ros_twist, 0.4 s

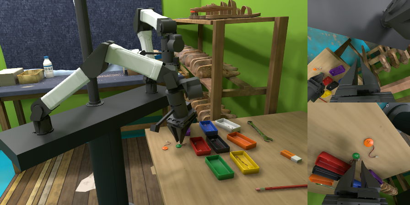R 467 19 19, 5 30 -95, -100 8 -2, 15. L 203 218 165, 0 0 -100, -33 94 0, 8. Camera 946 -594 449, -66 67 -34, 73 68 -5

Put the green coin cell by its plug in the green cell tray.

right_twist: {linear: {x: 0.005, y: 0.007, z: -0.013}, angular: {x: 0.03, y: -0.01, z: -0.01}}
right_gripper: {position: 0.015}
left_twist: {linear: {x: 0.000, y: 0.000, z: 0.000}, angular: {x: 0.00, y: 0.00, z: 0.00}}
left_gripper: {position: 0.008}
